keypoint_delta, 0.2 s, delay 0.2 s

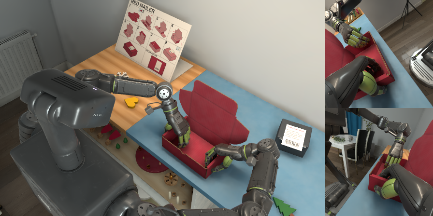R 182 990 650, -49 85 -21, -72 -25 65, 9, tips 15 38 122, 20 62 126, 4 62 125, -12 62 121, -27 61 109. L 43 1012 793, -15 99 -4, -73 -9 67, 50, tips 15 -13 125, 21 -77 125, 4 -79 125, -12 -73 121, -28 -75 109. Base. Camera 1893, 0 72 70, 100 0 0

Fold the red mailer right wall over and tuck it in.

R479498519532500471544514460t502524489i500481493m500495498r500499499l500499500 L500500500503501496496500502t500498500i500500500m500500500r500500500l500500500 B500500500
